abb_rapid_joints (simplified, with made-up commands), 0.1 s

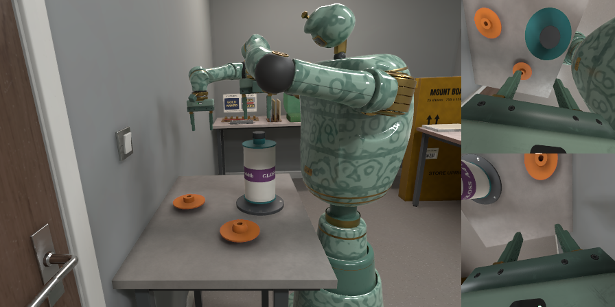R joints 121 52 -116 94 -106 101 -71, 494 -312 289, 0 1 -100, 98 -21 0, 66. L joints 106 6 -74 105 152 -130 -132, 327 -31 369, 0 0 -100, -98 21 0, 66. Torso joints 379. Base. Camera 580 888 504, -16 -95 -27, -98 18 -4
T_ROB_R: MoveAbsJ [120.6,51.6,-115.5,94.4,-105.7,100.9,-70.7], v10, fine, tool0;
T_ROB_R: g_MoveTo 65.7;
T_ROB_L: MoveAbsJ [105.5,6.2,-74.0,105.4,152.0,-129.9,-132.5], v10, fine, tool0;
T_ROB_L: g_MoveTo 66.2;
Set_torso [379.3];
Set_base [0.0,0.0,0.0];

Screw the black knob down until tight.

T_ROB_L: MoveAbsJ [108.1,9.7,-75.8,105.9,153.3,-127.7,-127.1], v150, fine, tool0;
